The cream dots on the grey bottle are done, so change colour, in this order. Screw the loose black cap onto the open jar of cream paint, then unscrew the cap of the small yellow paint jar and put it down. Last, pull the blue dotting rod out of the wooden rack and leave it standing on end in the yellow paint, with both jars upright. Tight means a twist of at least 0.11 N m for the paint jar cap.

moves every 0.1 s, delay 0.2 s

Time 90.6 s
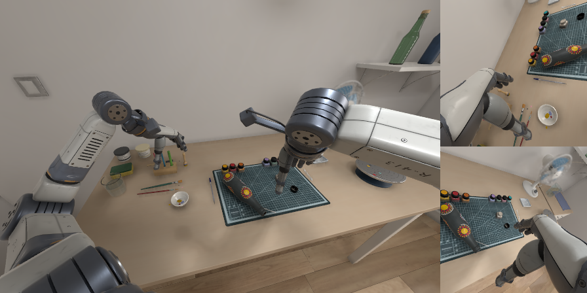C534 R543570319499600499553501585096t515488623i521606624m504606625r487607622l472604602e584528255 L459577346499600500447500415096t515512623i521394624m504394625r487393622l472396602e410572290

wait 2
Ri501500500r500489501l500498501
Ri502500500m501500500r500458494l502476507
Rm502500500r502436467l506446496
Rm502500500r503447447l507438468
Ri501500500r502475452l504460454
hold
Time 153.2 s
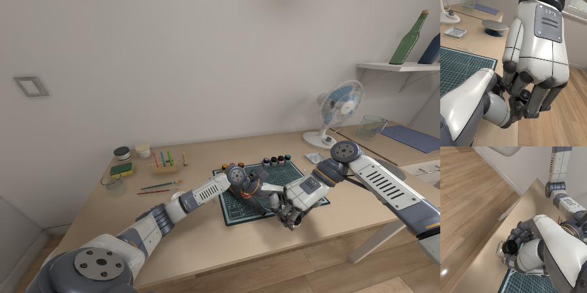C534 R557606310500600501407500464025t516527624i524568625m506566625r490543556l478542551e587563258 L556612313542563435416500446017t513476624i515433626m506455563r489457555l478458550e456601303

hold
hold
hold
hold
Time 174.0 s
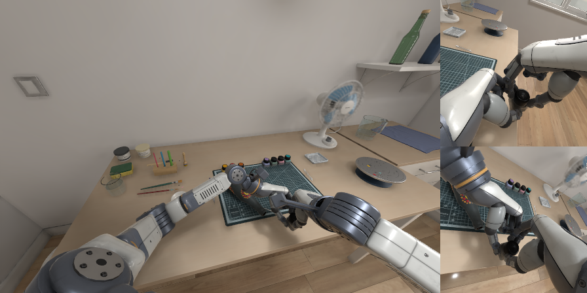C534 R557607310500600501531499595024t514528624i524566625m507567625r490543556l478542551e599574240 L556612312542563434416499446016t512474624i515431626m506455563r489457555l478458550e457601303

Rt502515496i498493499
Rt503518494i498492498m499491497
R500500500t502520494i498490498
Ri499490497
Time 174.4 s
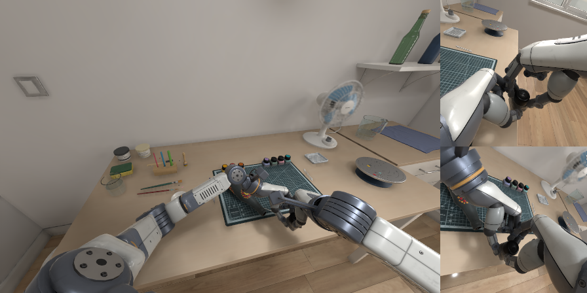C534 R557607310500600500533499594025t515528624i524567625m506568625r490543556l478542551e598573241 L556612312542563434416499446016t512474624i515431626m506455563r489457555l478458550e457601303

hold
hold
hold
hold
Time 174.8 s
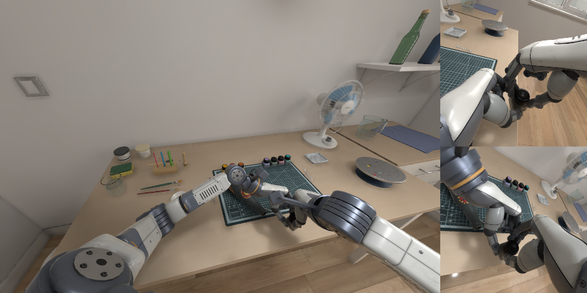C534 R557607310500600500533500595024t516528624i524567625m506567625r490543556l478542551e598573241 L556612312542563435416499446016t512474624i515431626m506455563r489457555l478458550e457601303

hold
hold
hold
hold
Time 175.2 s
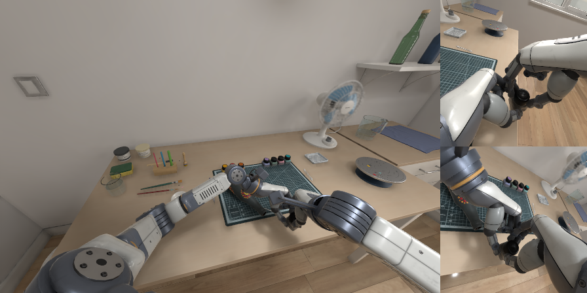C534 R557607310500600500533500595024t516528624i524567625m506567625r490543556l478542551e598573241 L556612312542563435416500446016t512474624i515431626m506455563r489457555l478458550e457601303

hold
hold
Rt500513497i499494499m500494498
Rt500503500i500498500m500498500
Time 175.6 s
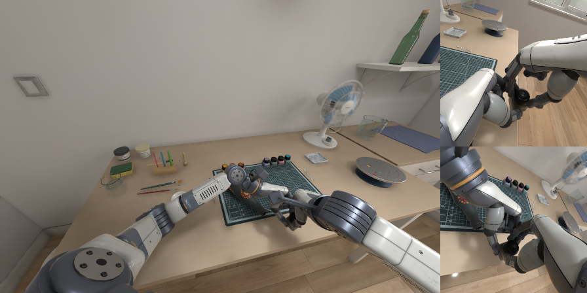C534 R557607310500600500533500595024t516528624i524567625m506567625r490543556l478542551e598573241 L556612313542563435416500446016t512474624i515431626m506455563r489457555l478458550e457601303

Rt500499500i500502500m500502500
Rt500497500i500504500m500504500
Rt500493500i500507500m500507500r500499501l500500501
Rt500492500i499507500m500508500r500498504l500498504
